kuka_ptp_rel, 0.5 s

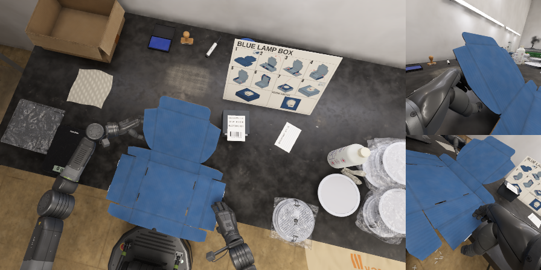R joints 60 87 -67 122 83 -35 13, 427 -298 25, 1 22 -98, 91 40 10, 80, tips 15 0 124, 21 94 125, 4 95 126, -13 95 122, -27 93 108. L joints 75 16 -52 33 123 -53 -34, 712 61 68, -9 -77 -63, -85 39 -35, 40, tips 15 -19 125, 21 -74 125, 4 -75 125, -12 -75 122, -28 -77 109. Torso joints 206. Base. Camera 515 -216 1113, 22 5 -97, 23 -97 0

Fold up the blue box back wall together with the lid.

R: PTP_REL {A1 -1.46, A2 -1.33, A3 -0.97, A4 -0.44, A5 -3.29, A6 1.59, A7 1.85}
R: GRIP(79.8)
L: PTP_REL {A1 0.10, A2 -0.17, A3 0.02, A4 -0.36, A5 0.02, A6 -0.10, A7 -0.14}
L: GRIP(40.4)
